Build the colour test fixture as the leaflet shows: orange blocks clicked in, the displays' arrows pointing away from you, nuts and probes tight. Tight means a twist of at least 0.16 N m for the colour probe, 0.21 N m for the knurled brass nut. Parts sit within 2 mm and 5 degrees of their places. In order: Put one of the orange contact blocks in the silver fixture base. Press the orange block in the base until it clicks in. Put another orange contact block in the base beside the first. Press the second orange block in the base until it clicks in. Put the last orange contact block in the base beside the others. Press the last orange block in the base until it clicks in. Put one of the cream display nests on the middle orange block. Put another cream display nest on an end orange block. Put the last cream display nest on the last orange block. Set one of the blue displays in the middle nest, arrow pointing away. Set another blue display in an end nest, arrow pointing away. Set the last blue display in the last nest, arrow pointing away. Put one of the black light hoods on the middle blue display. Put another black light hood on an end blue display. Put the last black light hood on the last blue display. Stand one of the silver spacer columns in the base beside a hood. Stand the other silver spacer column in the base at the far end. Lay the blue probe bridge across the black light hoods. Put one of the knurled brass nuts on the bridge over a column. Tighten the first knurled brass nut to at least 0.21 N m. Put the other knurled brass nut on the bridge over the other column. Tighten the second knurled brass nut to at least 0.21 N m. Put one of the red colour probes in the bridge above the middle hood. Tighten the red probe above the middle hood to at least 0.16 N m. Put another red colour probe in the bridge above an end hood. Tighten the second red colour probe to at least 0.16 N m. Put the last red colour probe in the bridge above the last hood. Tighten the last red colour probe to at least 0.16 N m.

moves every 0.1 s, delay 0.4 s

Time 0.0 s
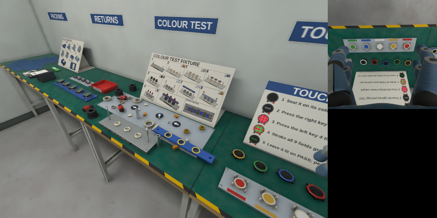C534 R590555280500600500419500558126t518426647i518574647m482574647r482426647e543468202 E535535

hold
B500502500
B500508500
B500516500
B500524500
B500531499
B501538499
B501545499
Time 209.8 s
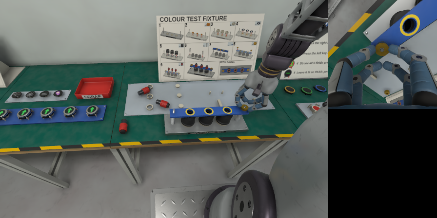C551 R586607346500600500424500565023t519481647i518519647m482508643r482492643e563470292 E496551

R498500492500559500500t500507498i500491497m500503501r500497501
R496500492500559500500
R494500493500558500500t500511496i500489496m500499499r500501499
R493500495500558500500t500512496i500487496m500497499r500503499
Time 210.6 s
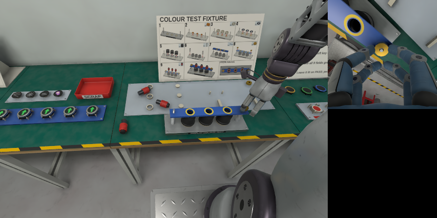C551 R585607339500600500585500553023t518480647i518518647m482509643r482491643e562468287 E496551

R492500505500559500500m500501500r500499500
R493500506500558500500r500500499
R495500508500558500500t501509497r500499500
R497500509500559500500m500501501
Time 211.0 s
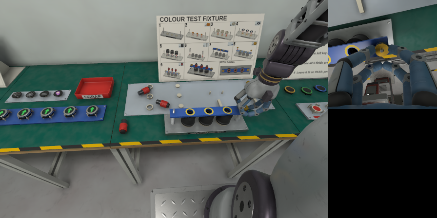C551 R582607339500600500598500478022t518480647i518519647m482507642r482493643e561468287 E496551

R498500509500556500500t501506498i500491497
R499500506500538500500t500502499i500497499m500500501
Rt499500500i500499500m500500499
R501500498500484500500t499499500i500501500m500500499
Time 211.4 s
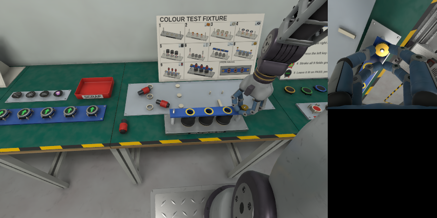C551 R579607341500600500545500411023t518481647i518519647m482508643r482492642e560468288 E496551

R501500494500458500500t500499500m500501499r500499500
R502500492500446500500t500498500m500502500r500498500
R504500492500444500500t500497500i500502499m500504500r500496500
R506500494500444500500t500497500i500503499r500496500
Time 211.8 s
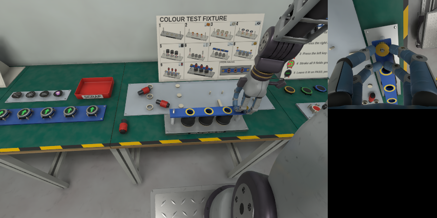C551 R578607343500600500491500400024t518480647i518520647m482509643r482492643e560469289 E496551

R506500495500444500500t500499500m500504501
R507500496500445500500i500501500m500507503r500493502
R508500497500445500500m500508503r500492503
R509500500500444500500t501500500i500499500m500508503r500492503
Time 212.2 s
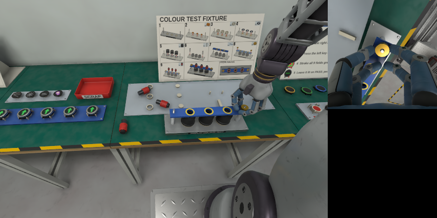C551 R580607340500600500567500426029t518477647i518522647m482511642r482489643e560468287 E496551

R509500501500444500500r500494502
R508500503500444500500m500503501
R507500505500444500500
R506501506500445500500m500501500
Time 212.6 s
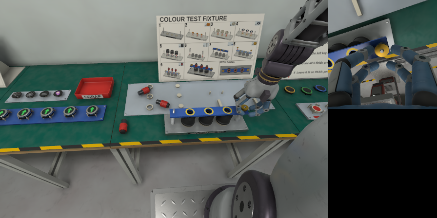C551 R583607339500600500600500500031t518477647i518524647m482518645r482482645e562468287 E496551

R504500507500445500500
R503500508500444500500m500501500
R501500508500444500500
R499500508500445500500
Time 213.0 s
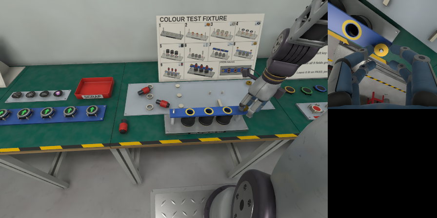C551 R586607340500600500566500575031t519477647i518523647m482522646r482478646e563469288 E496551

R498500508500445500500
R496500508500444500500
R494500507501444500500
R493500505501444500500
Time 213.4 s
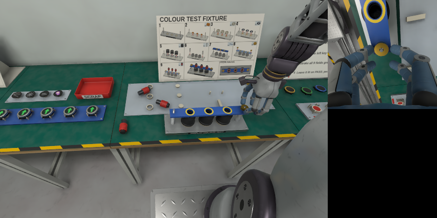C551 R587607344500600500489500599031t519477647i518523647m482523646r482478646e564470290 E496551

R493500503500445500500
R492500502500445499500
R492500501500444500500t500503499i500498500m500499500r500501500
R492500499500444500500t500506499i500495500m500495500r500504500
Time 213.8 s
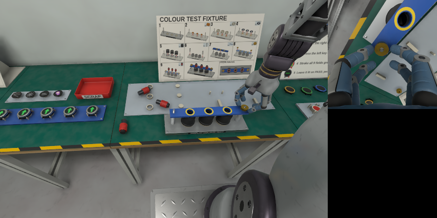C551 R585607347500600500418500558031t519477647i518523647m482523646r482478646e563470292 E496551

R493500497500449500500t500505500
R495500497500468500500t500504500i500499500m500495500r500504500
R498500499500488500500t500501499i500496498m500498499r500502499
Rt500505498i500490497m500494498r500506498
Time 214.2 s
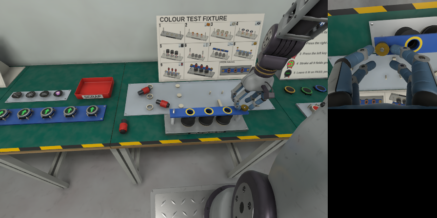C551 R582607348500600500401500488030t519477647i518523647m482523646r482478646e562470292 E496551

Rt500508497i500485495m500490496r500510496
R501500501500505500500t500511496i500482494m500487495r500513495
R504500502500525500500t500520491i500471487m500479489r500521490
R507500503500546500500t500526486i500463479m500475484r500525485
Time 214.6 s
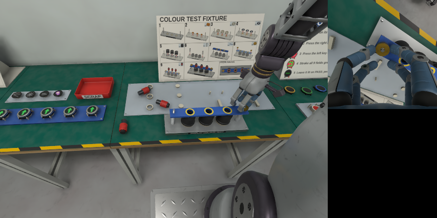C551 R580607347500600500418500442025t519481647i518522647m482518646r482482646e561470291 E496551

R508500502500555500500i500463479m500478487
R509500500500557500500t500528486i500461478m500477486r500523486
R509499498500558500500m500477487r500523487
R508499497500558500500
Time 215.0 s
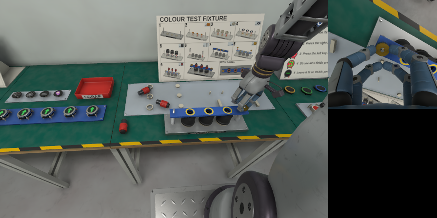C551 R581607347500600500406500465021t519482646i518519646m482506641r482494641e562470292 E496551

R506499495500558500500
R505499494500558500500
R504500493500558500500
R502499493500557500500
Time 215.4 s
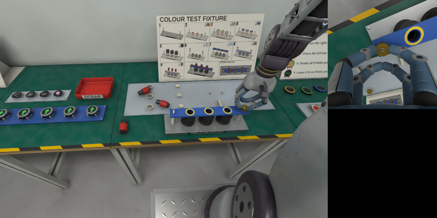C551 R585608347500600500408500538021t519483645i518519646m482505641r482495641e563470292 E496551

R500499492500557500500
R499500492500557500500
R498500494500552500500
R497499495501546500500
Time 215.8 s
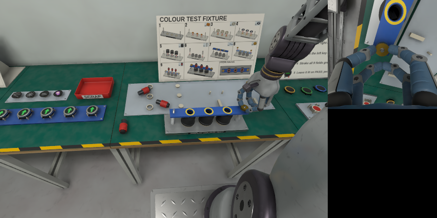C551 R587608344500600500470500595021t519482646i518519646m482505641r482495641e564470291 E496551

R496499496501543500500
R495499497500543500500
R495499498500543500500
R495500499501542500500
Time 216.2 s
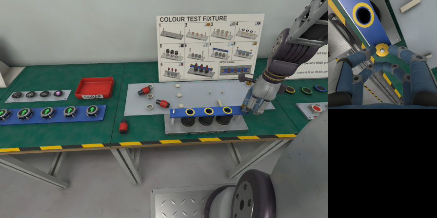C551 R587608341500600499549501587021t519482646i518518646m482505641r482495641e563469289 E496551

R494499500501542500500
R494499501500543500500
R494499502500543500500
R494499502500543500500
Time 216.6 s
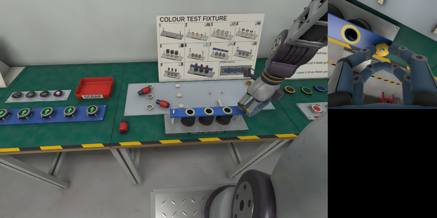C551 R584608339500600500595500532021t518482646i518518646m482505641r482495641e562468287 E496551

R495499503500543500500
R495499503500540500500
R497500503501526500500
R498500499
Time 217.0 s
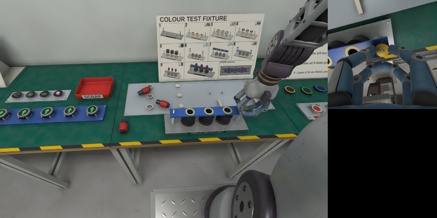C551 R582608339500600500597500477021t518482646i518518646m482505641r482495641e561468287 E496551

hold
hold
R497500499499515500500
R495500501499529500500
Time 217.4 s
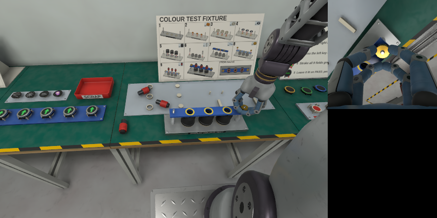C551 R580607341500600500573500431019t518483646i518518646m482505641r482495641e560468287 E496551

R495500501499535501500
R494500500499533501500
R493500498499521500500
Rt498520490
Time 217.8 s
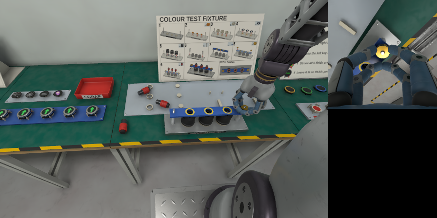C551 R580607341500600501561500421017t519485645i518518646m482505641r482495641e560468288 E496551

hold
hold
Rt499514493i500471485m500482490r500518490
R492501495t500503499i500489496m500493497r500506497
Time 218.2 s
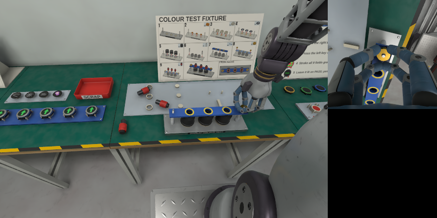C551 R580607343501600501528501404010t520490643i518516646m482505641r482495641e560469289 E496551

Rt500498501i500499500m500500501r500500501
R492501497t499498500i500501500m500501500r500499500
Rt499498500
R496501498i500499499m500500499r500500499
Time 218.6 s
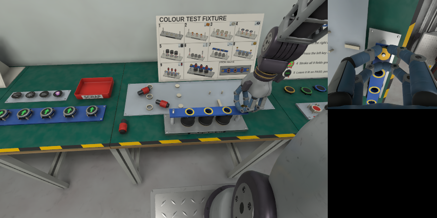C551 R580607343501600501527501404009t520493642i518517646m482505641r482495641e560468288 E496551

R498498498t499496500i500500499m500502499r500498499
R498493499t499490502i500504500m500510502r500490502
R501483503t498488502i500506500m500513503r500486503
R505475508500499501500t499491503i500504500m500513504r500487504
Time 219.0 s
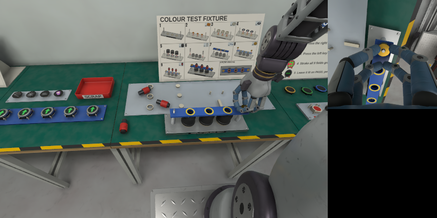C551 R579606342501600500527500404016t520489643i518521647m482507642r482493642e559468287 E496551

R514479522500496501500t499495502m500509503r500491503
R523489537500494500500m500506502r500494502
R528497545500493500500
R528498546500493500500
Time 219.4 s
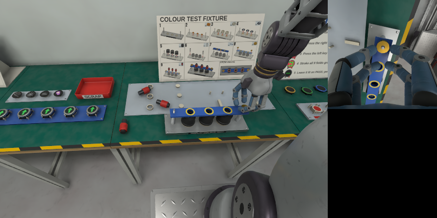C551 R579601343500600500527500404030t519479645i518525646m482517644r482483644e558467283 E496551

R528500546500493500500
R529500546500493499500m500501500
R529500546500492499500
R528501546501492500500
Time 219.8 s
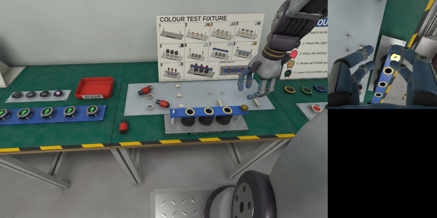C551 R588596356500600500534500406034t518476646i518525646m482524647r482476646e562470291 E496551

R527507545501493500500
R526514543501494500500
R523527537501495499500
R518537529501495499500
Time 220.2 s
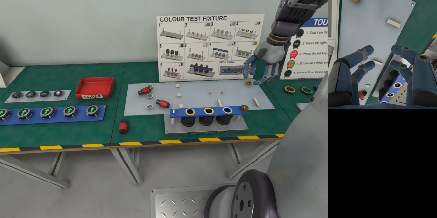C551 R601596376500600499545499411034t518475646i518525646m482525647r482476647e570478306 E496551

R513540522500496500500
R510536516500498500500
R506527511501499500500
R503516506
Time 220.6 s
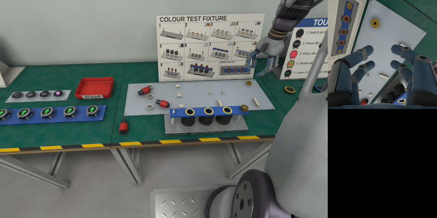C551 R612603394500600500553500415034t518475646i518525646m482525647r482476647e578492321 E496551

R502507502501499499500
hold
hold
hold
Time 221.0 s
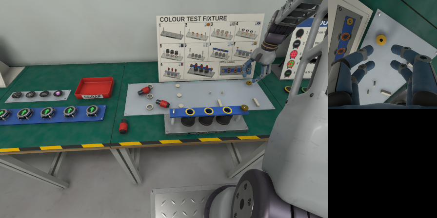C551 R617618402499600499556500417034t518475646i518525646m482525647r482476647e583504330 E496551

R500506501
R500512501
R500518501
R500519500
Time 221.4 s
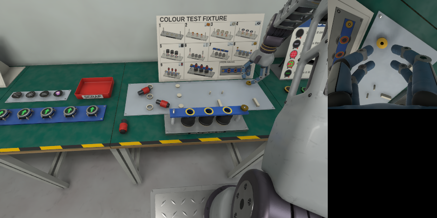C551 R617620402500600500557500418034t518475646i518525646m482525647r482476647e583505331 E496551

R500518500
R500511500
R500506500
hold
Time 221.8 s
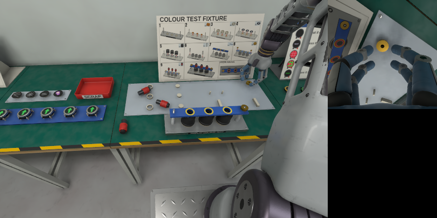C551 R617627403500600500557500418034t518475646i518525646m482525647r482476647e584508333 E496551

hold
hold
Rt500503500i500497500m500496500r500503500
Rt500505500i500496500m500495500r500505500
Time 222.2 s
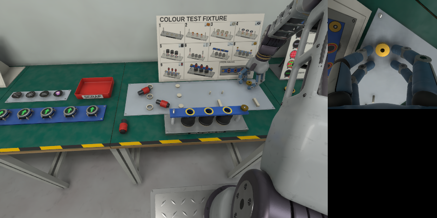C551 R617630403500600500557500418034t518475646i518525646m482525647r482476647e584510334 E496551

Rm500495500
Rt500505500i500496500m500495500r500505500
Ri500496500m500496500r500504500
Rt500501500i500499500m500498500r500502500
Rt500504498i500494498m500494498r500506498
Rt500508497i500488496m500490496r500510496
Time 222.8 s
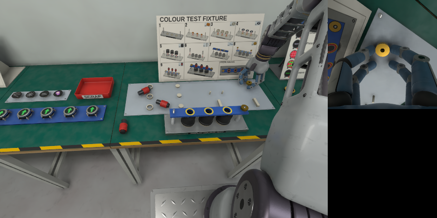C551 R617630403500600500557500418027t518480647i518522646m482520647r482480647e584510334 E496551

Rt500509496i500487495m500489495r500511495
Rt500510497i500486496m500491497r500509497
R500496500
R500490500r500502500
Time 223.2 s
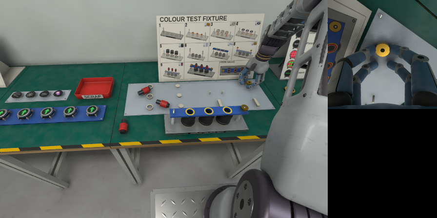C551 R617630403500600500557500418024t518481646i518521646m482514645r482487645e584510334 E496551

R498481499500498500500
R495473497500493500500
R490463494500485500500t500507497i500489496m500501500r500499500
R484456490500476500500t500506498i500490497m500502501r500498501
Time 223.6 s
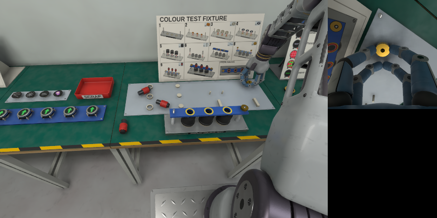C551 R617629403500600500557500418023t518482646i518521646m482507643r482493643e584510334 E496551

R478456487500468500500i500491497r500498501
R474464485499462500500t500507498i500490497r500499500
R472475483499458500500i500489497m500499500r500501500
R470483482499455500500r500501500
